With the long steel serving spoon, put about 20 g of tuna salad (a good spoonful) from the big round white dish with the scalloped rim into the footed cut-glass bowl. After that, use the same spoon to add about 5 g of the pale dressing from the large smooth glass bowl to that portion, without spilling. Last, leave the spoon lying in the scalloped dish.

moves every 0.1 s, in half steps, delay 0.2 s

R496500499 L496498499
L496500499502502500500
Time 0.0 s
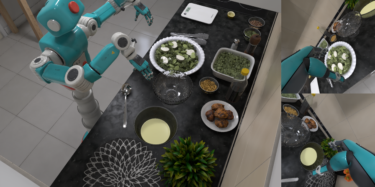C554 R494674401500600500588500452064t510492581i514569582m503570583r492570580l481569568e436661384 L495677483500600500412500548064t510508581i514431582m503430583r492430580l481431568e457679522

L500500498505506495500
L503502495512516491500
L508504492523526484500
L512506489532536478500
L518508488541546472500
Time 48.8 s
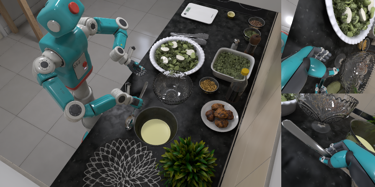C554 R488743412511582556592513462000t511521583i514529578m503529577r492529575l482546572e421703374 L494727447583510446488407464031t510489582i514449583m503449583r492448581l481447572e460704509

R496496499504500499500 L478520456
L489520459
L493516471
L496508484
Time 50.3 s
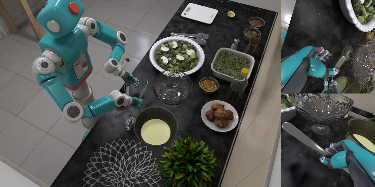C554 R488742412513579560591514462000t511521582i514529578m503529577r492529575l482546572e419703373 L488733435583509446487408464031t510489582i514449583m503449583r492448581l481447572e458716496

L505500495500502500500
L514500489500504498500t500494500i500506500m500505500r500506500l501505500
L522502487499506496500t500492498i500505499m500502499
L525504484497506497500t502478492i500512497m500506498
L524502486497506497500t500501500i500501500m500501500
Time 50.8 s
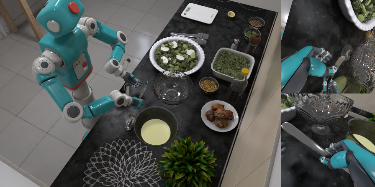C554 R488742412513579560591514462000t511521582i514529578m503529577r492529575l482546572e419703373 L489733434583509445486408464021t510484582i514454583m503453583r492453581l481453572e459716496

L518502488499506496500i500497501m500500501
L511500493
L503500497
Li500499500
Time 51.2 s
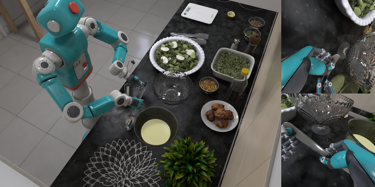C554 R488742412513579560591514462000t511521582i514529578m503529577r492529575l482546572e419703373 L494734431580506441482408466011t510478581i514458582m503456582r492455581l482454572e460715494

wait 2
Lt500495500i500505500m500505500r500506500l500505500
hold
Li500505500m500506500r500506500l500505500
Lt500496500i500505500m500506500r500506500l500505500
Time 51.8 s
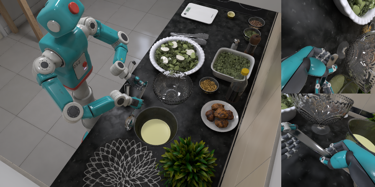C554 R488742412513579560591514462000t511521582i514529578m503529577r492529575l482546572e419703373 L495734430580506441482408466015t510482582i514457583m503457583r492457581l482455572e461715494

Lt500496500i500505500m500506500r500506500l500505500
Lt500496500i500506499m500506499r500505499l500505500
Lr500502499l500504500
Lt502480490i499510495m500505496r501504498l500506500
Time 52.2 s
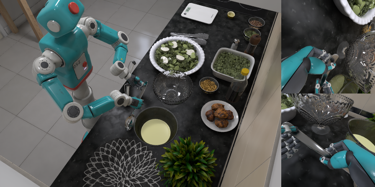C554 R488742412513579560591514462000t511521582i514529578m503529577r492529575l482546572e419703373 L495734430580506441482408466002t510476582i514464583m503464583r492465581l482462572e461715494

Ri499500500 Lt506465473i498518489m501509494r501505498
Ri499499500 Lt510461457i497524481m502514491r501507497
Ri499499500 Lt509463459i497525480m502514490r501507496
Ri500499500 Lt509463460i497527480m502516490r502508496l501501500
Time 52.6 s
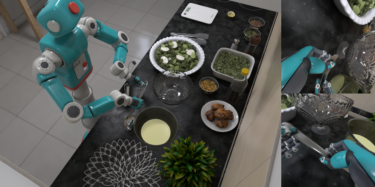C554 R488742412513579560591514462000t511521582i513529578m503529577r492529575l482546572e419703373 L495734430580506441482408466000t510473581i514466582m502466582r492467580l481468572e461715494

Li497526480
Ri501500500
hold
Rt499495500i501512504m499513505r499512505l500501500
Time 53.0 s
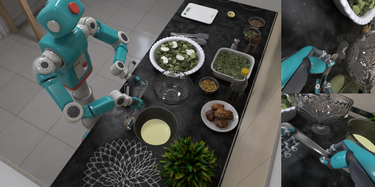C554 R488742412513579560591514462000t511521582i513528578m503529577r492529575l482546572e419703373 L495734430580506441482408466000t512472581i514467582m503466583r493467580l482470572e461715494

Rt499484500i501526505m499525506r498524506l500510500
Ri500525503r499521504l499509500
Rm500515501r501515501l501506500
Rr501507500l501503500
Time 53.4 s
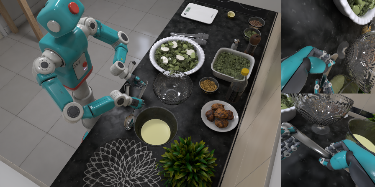C554 R488742412513579560591514462016t510516582i514541582m503541581r491541580l482550572e419703373 L495734430580506441482408466000t512472581i514467582m503467583r493467580l483470572e461715494

Rt500499500
Rl500502500
hold
hold
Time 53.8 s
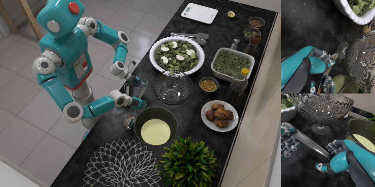C554 R488742412513579560591514462041t510505582i514556582m503556582r492556581l482558572e419703373 L495734430580506441482408466000t512472581i514467582m503467583r493467580l483470572e461715494

Lt507463461i497526479m501516489r500507496
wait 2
R496496499
R494488493
R493480487
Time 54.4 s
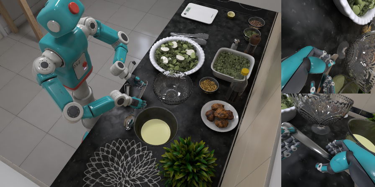C554 R488742412513579560591514462041t510506582i514556582m503556582r492556581l482558572e419703373 L495734430580506441482408466000t511472581i514467582m503467583r493467580l483470572e461715494

R491468477
R487456468
R482444459
R478436456
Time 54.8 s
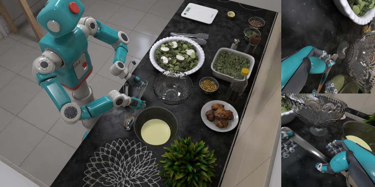C554 R487737409513579560591514462041t510506582i514556582m503556582r492556581l482558572e418701371 L495734430580506441482408466000t511472581i514467582m503467583r493467580l483470572e461715494

R473434453496500501500
R466438450492498500500
R459444448484494502500
R455450447476492503500
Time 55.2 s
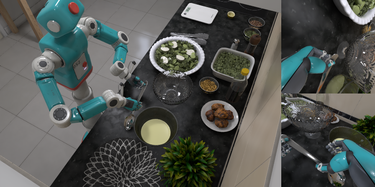C554 R483724399513580559591513461041t510506582i514556582m503556582r492556581l482558572e413693364 L495734430580506441482408466000t511472581i514467582m503467583r493467580l483470572e461715494

R453456445470490505500 L498498500498500500500
R451458446466490504500 L497498505496500501500
R449460446464490504500 L497500515493500504500
R447462447464490504500 L496502528487500507500t507463462r500506497
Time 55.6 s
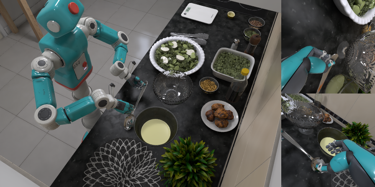C554 R473715387508589544593509465041t510506582i514556582m503556582r492556581l482558572e404685359 L495734430580506441482408466000t511472581i514467582m503467583r493467580l483470572e461715494

R447462447464488504500 L495502542478500513500
R449462446464488504500 L496500552475498516500
R454464451466490506500 L502488561476498514500
R459470456470492505500 L509472566482500510500
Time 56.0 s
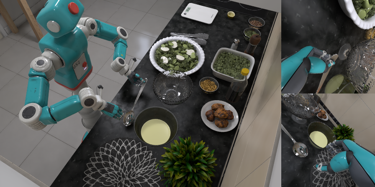C554 R463707374503598520596503471041t510506582i514556582m503556582r492556581l482558572e394679356 L495735436580505440488404476000t511473581i514467582m503467583r491466580l483470572e460712501

R470478468478494503500 L518454572
R479486480486496501500 L522444571
R488492492 L515458546
L504482519
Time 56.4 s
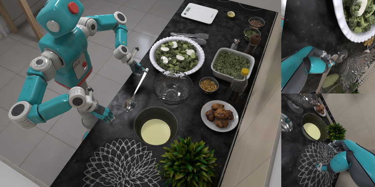C554 R455702366500600502597500476041t510506582i514556582m503556582r492556581l482558572e387676356 L497728450580504440494401486000t511473581i514467582m503467583r491466580l483470572e459699515

hold
hold
hold
R500498500 L514472534502496500500
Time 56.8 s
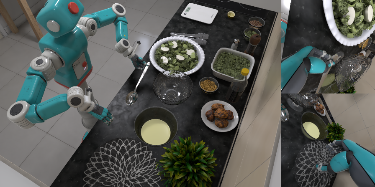C554 R455701365500600500597500476041t510506582i514556582m503556582r492556581l482558572e385675356 L499724454580504440494401486000t511473581i514467582m503467583r491466580l483470572e458689519

L528446568506494499500
L530438587510490498500t507463462i497525480m501516488r502508496
L526442588514484499500
R498500500 L520448588518478498500
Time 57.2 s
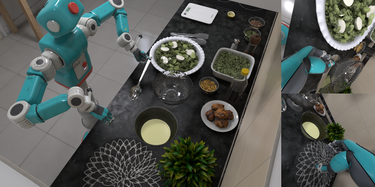C554 R455701365500600500597500476041t510506582i514556582m503556582r492556581l482558572e386675356 L503718463581505442494402483000t510473581i514467582m503467583r491466580l483470572e457679522

L516452587521472495500
L509452584523470495500
L504450581526470496500
L500448574526472496500e470446484
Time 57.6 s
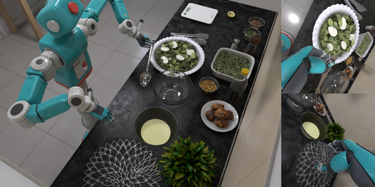C554 R455701365500600500597500476041t510506582i514556582m503556582r492556581l482558572e386675356 L508707482590510458496405468000t510473581i514468582m503467582r491466580l483470572e450658523

L495448569524472497500
L490452564525474501500
L485454561525478502500e470458478
L489456558526480504500e473474488
